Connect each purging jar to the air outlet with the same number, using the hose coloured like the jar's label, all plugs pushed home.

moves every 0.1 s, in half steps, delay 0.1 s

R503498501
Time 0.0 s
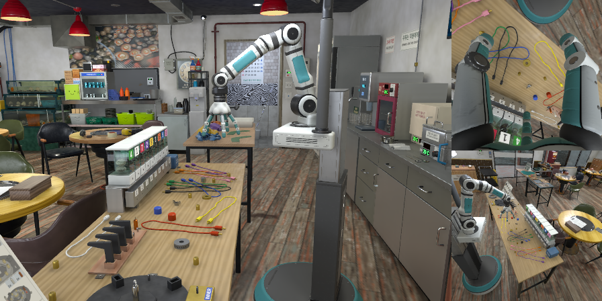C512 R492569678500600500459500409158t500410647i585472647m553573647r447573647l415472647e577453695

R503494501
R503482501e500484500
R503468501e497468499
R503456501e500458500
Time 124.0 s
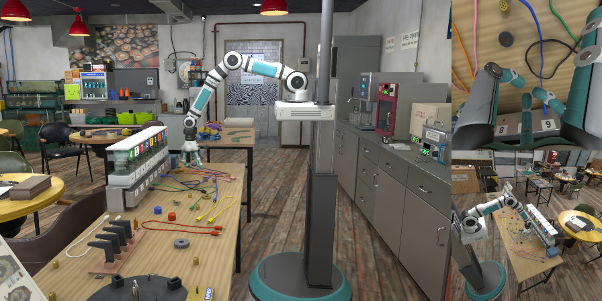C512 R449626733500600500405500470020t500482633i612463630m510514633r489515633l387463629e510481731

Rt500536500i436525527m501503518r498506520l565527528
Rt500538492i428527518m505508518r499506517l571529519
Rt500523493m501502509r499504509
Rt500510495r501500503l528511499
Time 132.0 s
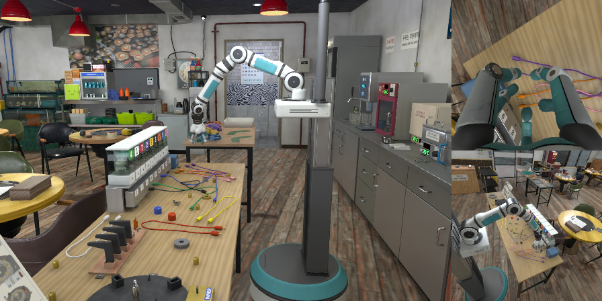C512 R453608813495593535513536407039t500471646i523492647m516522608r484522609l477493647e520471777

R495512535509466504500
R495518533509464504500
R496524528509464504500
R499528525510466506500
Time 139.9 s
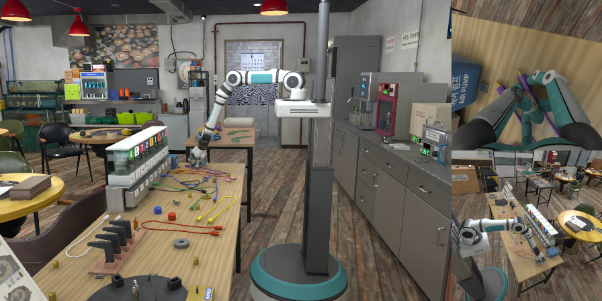C512 R445648828463585536561552440039t500528599i514495644m516522608r484522609l487495644e514505789

Ri491503499l509503499
Ri484506491l516506490
hold
Ri484505489l516504489
Ri484503489l515503490
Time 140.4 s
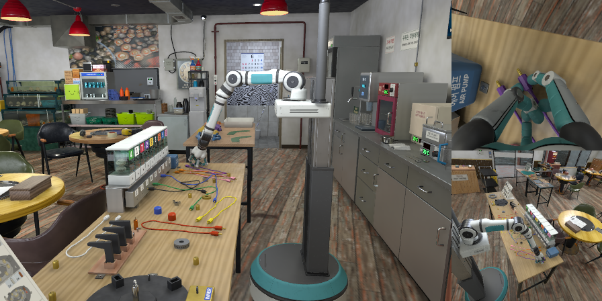C512 R445648828463585536561552440039t500528600i514497645m516522608r484522609l487497645e514505789

Ri485503490l515502490
hold
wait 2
R504490499
R504480499
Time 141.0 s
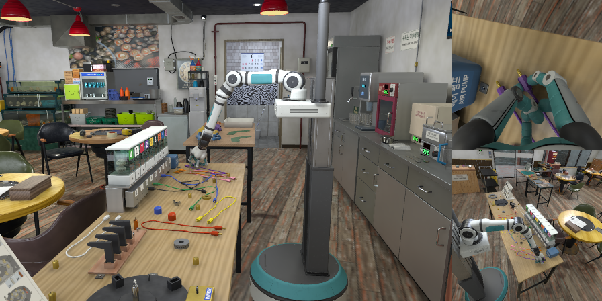C512 R445648828463586536561552440039t500528600i513497644m516522608r484522609l487497644e514505789

R502482501
R504492501
hold
hold
R507462494500504500500
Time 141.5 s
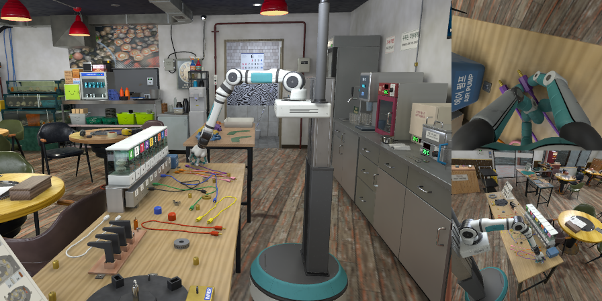C512 R445646828463586536561552440039t500528599i514498644m516522608r484522609l487498643e515503789

R512426490500506500500
R515408485
R519408478
R523406471499498498500
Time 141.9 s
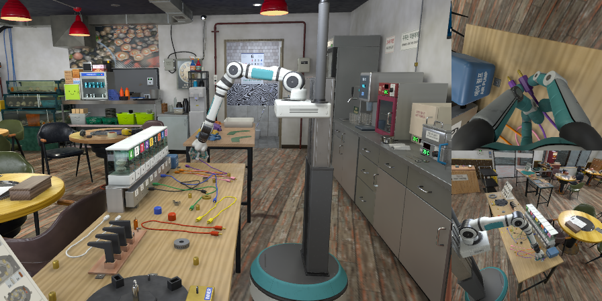C512 R447631825464586537560552439039t500528600i514498644m516522608r484522609l487498643e517485786

R528404465499496498500
R529402465500496500500
R531402462500496500500
R531402462500496500500
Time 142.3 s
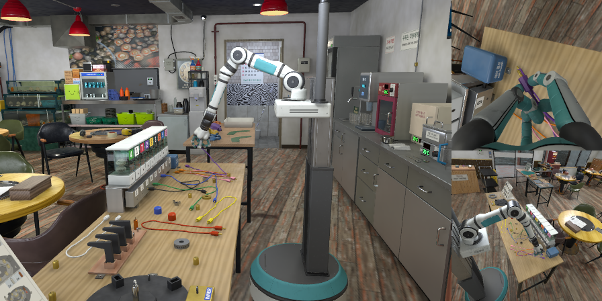C512 R452612819463586536561552440039t500528599i514498644m516522608r484522609l487498643e522469782

R531402462500496500500
R529404463499496498500
R529404463499496498500
R529402465500494500500
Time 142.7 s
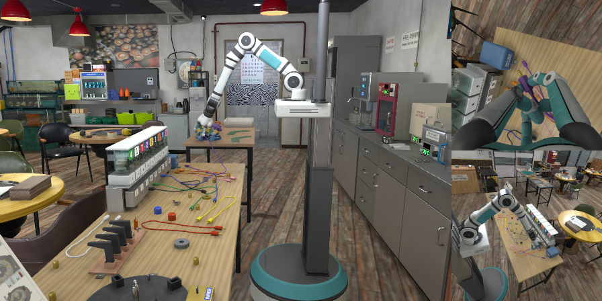C512 R458588809462586535563552442039t500528599i514498644m516522608r484522609l487498643e538446774

R529402465500494500500
R529402465499496498500
R528402465499496498500
R528402465500494500500
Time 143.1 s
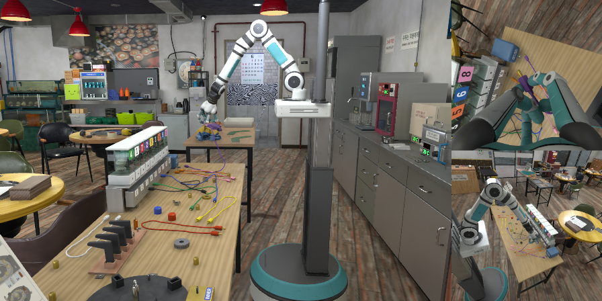C512 R464569802461586534565552445039t500528600i514498644m516522608r484522609l487498643e550435769

R526400466498494501500
R523398471
R518396476499496498500
R513396482
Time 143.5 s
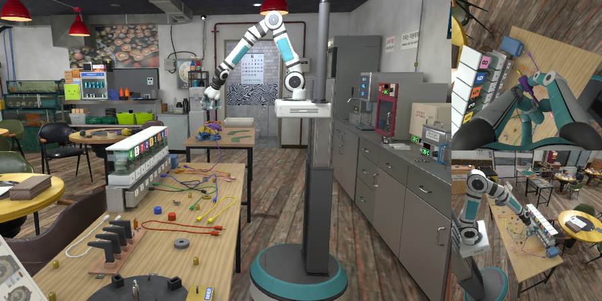C512 R470545794459586532567552447039t500528599i514498644m516522608r484522609l487498643e574424763

R508394485500498500500
R506402490500498500500
R503412495
R500426500
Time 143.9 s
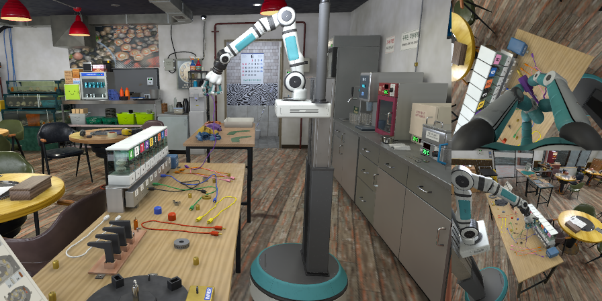C512 R471523791459586531568552449039t500528600i514498644m516522608r484522609l487498643e588422761

R498438501
R501448502
R501456502
R501460502
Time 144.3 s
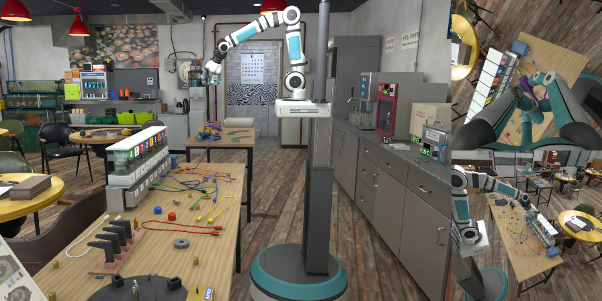C512 R471511790459586531569551449039t500528599i514498644m516522608r484522609l487498643e591421761

R499462502
R499462502
R499462502
R501460502
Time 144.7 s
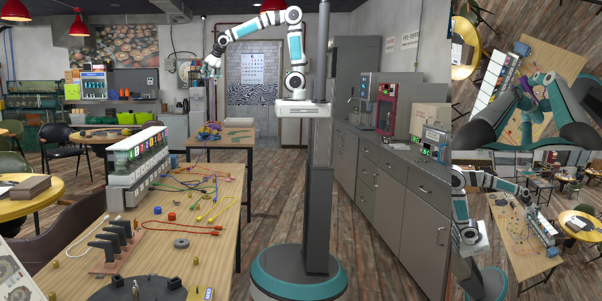C512 R470502790459586531569551448039t500528600i514498644m516522608r484522609l487498643e594421760

R501462504
R499462504
R499462504
R499460504
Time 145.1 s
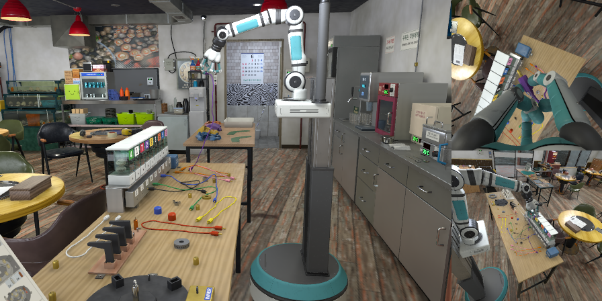C512 R469494791459586531569552449039t500528599i514498644m516522608r484522609l487498643e595421760

R499462504
R499462504
R499462502
R499462504500498500500
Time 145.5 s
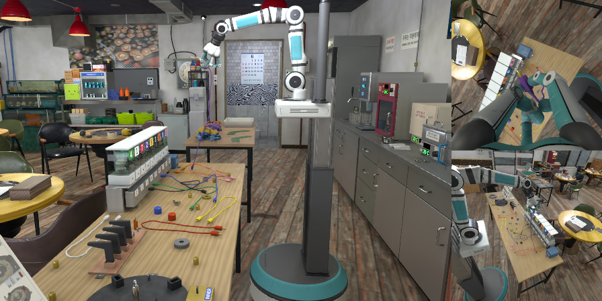C512 R469485791459586531569552449039t500528600i514498644m516522608r484522609l487498643e595421760

R497462505500496500500
R497462505500494500500
R499462504500490500500
R500462506500488500500
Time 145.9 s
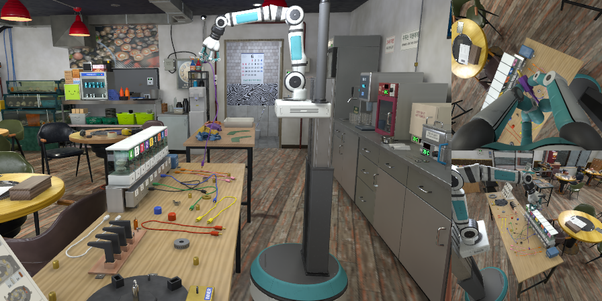C512 R468478791458586530570552451039t500528599i514498644m516522608r484522609l487498643e595421760

R498462507498488501500
R498456507498488501500
R496452507500488500500
R496446507500486500500
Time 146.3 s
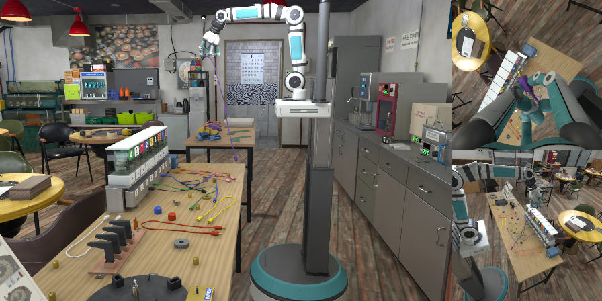C512 R467470792456586526574551457039t500528599i514498644m516522608r484522609l487498643e595421760

R496448507500484500500
R498466507500490500500
hold
R502498501
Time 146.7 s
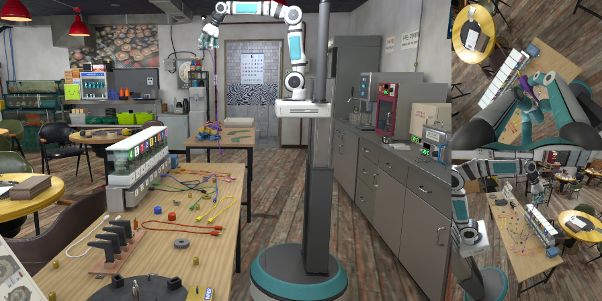C512 R465460793453586521578551464039t500528600i514498644m516522608r484522609l487498643e593421761

hold
hold
hold
hold
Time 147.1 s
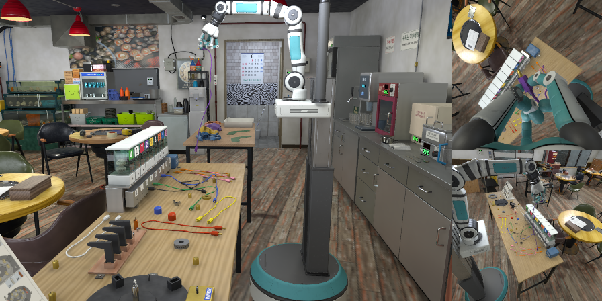C512 R465460793453586521578551464039t500528599i514498644m516522608r484522609l487498643e593421761

hold
hold
hold
hold
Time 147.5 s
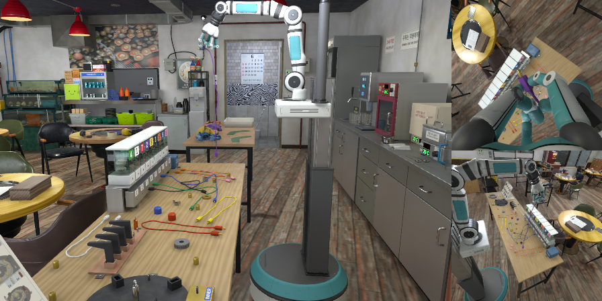C512 R465460793453586521578551464039t500528600i514498644m516522608r484522609l487498643e593421761

hold
hold
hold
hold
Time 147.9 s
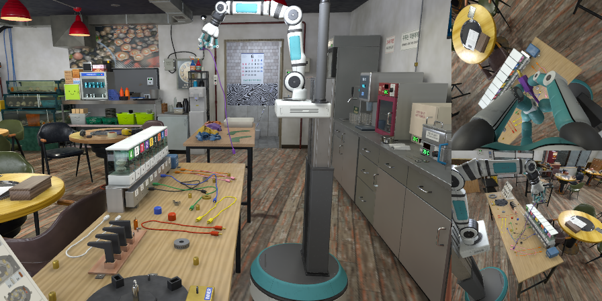C512 R465460793453586521578551464039t500528599i514498644m516522608r484522609l487498643e593421761

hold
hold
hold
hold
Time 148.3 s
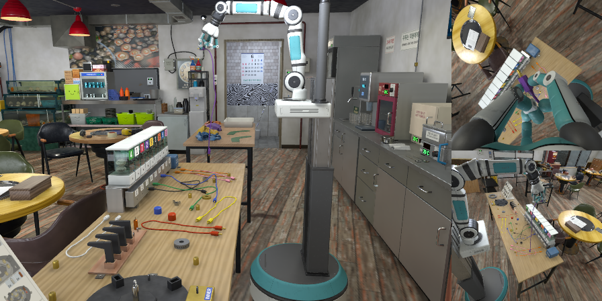C512 R465460793453586522578551464039t500528600i514498644m516522608r484522609l487498643e593421761

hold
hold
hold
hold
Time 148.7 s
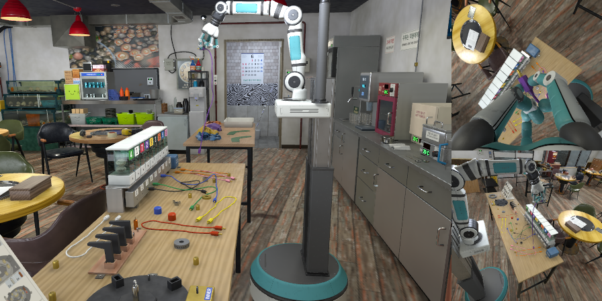C512 R465460793453586522578551464039t500528599i514498644m516522608r484522609l487498643e593421761

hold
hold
B500503500
B499510500
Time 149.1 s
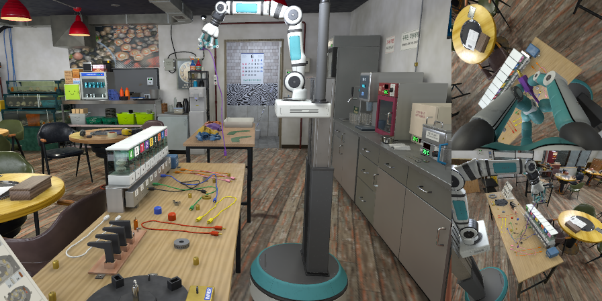C512 R465460793453586521578551464039t500528600i514498644m516522608r484522609l487498643e593421760

B498519500
B498529500
B498537500
B497543500
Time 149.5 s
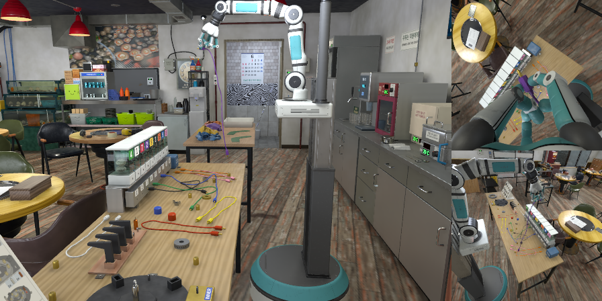C512 R465460787453586521578551464039t500528599i514498644m516522608r484522609l487498643e593421753

B496548500
B496553500
B496556499
B496556499
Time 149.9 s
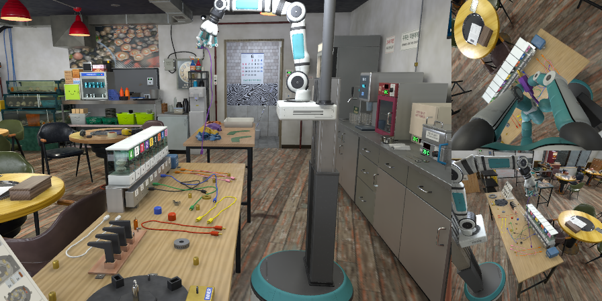C512 R464460762453586521578551464039t500528599i514498644m516522608r484522609l487498643e592421726

B495556500
R503498503 B495554500
B496551500
B497546500
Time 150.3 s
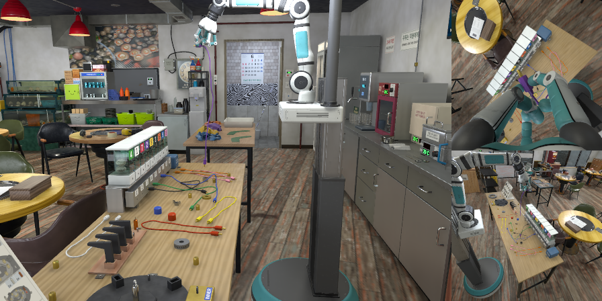C512 R464460737453586522578551464039t500528599i514498644m516522608r484522609l487498643e592421702

B497540500
B497532500
B498524500
B499515500
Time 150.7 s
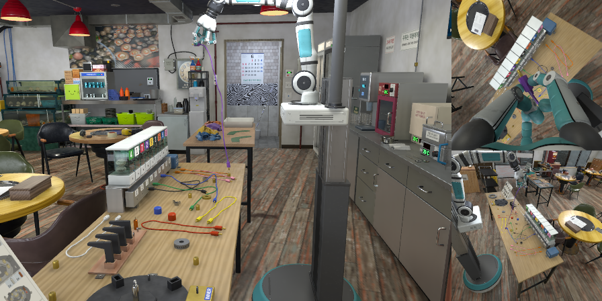C512 R463460721453586522578551464039t500528599i514498644m516522608r484522609l487498643e592421689

B500507500
hold
hold
hold
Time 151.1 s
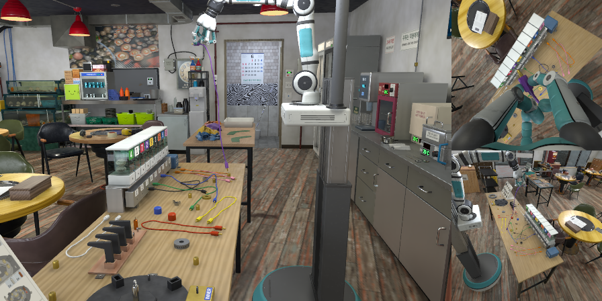C512 R463460718453586522578551464039t500528600i514498644m516522608r484522609l487498643e591421685

hold
hold
hold
hold
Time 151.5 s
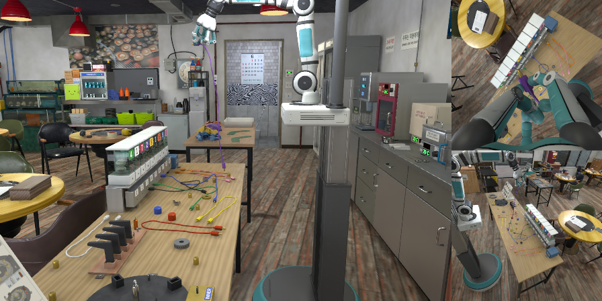C512 R463460718453586522578551464039t500528599i514498644m516522608r484522609l487498643e591421685

hold
hold
R524518518500514500500
R545538533500528500500
